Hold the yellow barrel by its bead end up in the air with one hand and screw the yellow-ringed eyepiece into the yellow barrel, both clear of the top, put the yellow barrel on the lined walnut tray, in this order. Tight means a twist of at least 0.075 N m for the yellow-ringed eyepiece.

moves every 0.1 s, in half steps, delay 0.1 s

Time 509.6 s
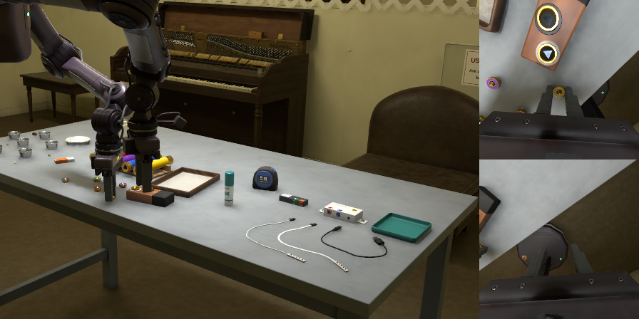C517 R449615572500600500541500409042e453505511 L417642626501600500494500400021e371555683

hold
R497498500
hold
R497498500
hold
hold
L499500501500500500520
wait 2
L499498499
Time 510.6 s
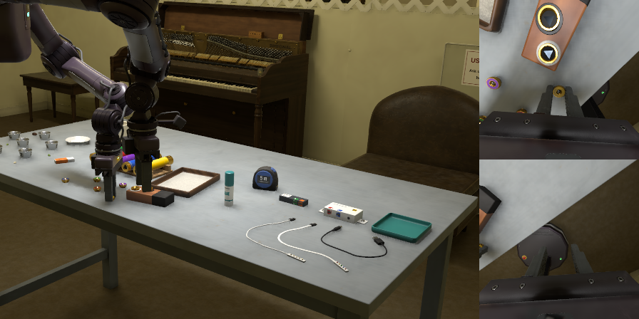C517 R449615572500600500541500409042e453505511 L417643626500600500494500400022e371555683

hold
hold
L499488499
L497472500
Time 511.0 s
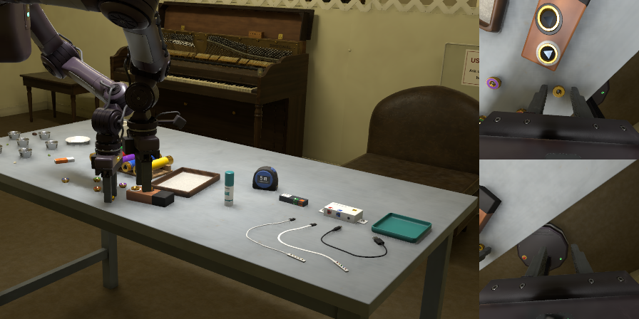C517 R449615572500600500541500409042e453505511 L417643626500600500494500400041e371555683

L500452503e516488509
L500434506e533472517
R493500507 L507438520500492500500e537458528
R485504522 L518458546501480499500e526450540
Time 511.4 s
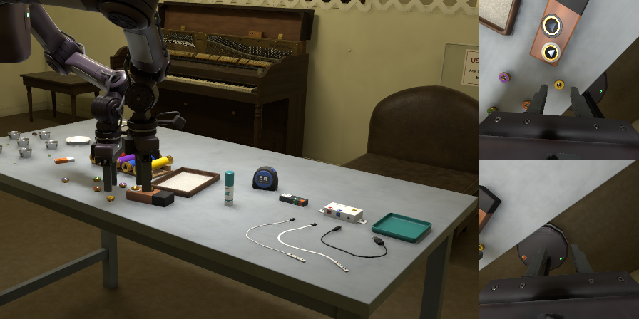C517 R448615572500600500541500409042e453505511 L418633626501600500494500400041e374552686

R475508539 L526476570501472499500e515444546
R466512558 L532484581503468497500e509438546
R459514568 L533488585501466496500e500444541
R456514568 L533488585501466496500e489460533
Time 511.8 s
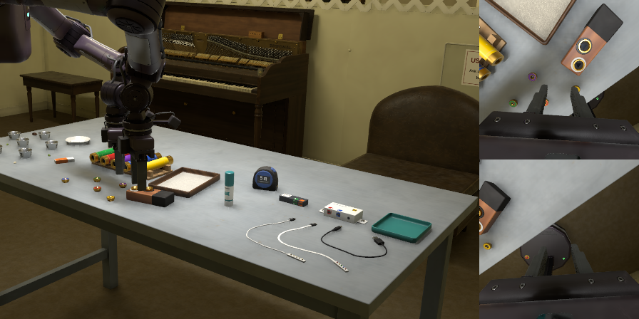C517 R444617581500600500541500409042e455508519 L423626640503600502514501401041e377539696

R458514567 L535488583501466496500
R459514566 L535488581501466496500
R459514566e487544559 L533488582503466497500
R459514566e483546557 L536488582504464496500
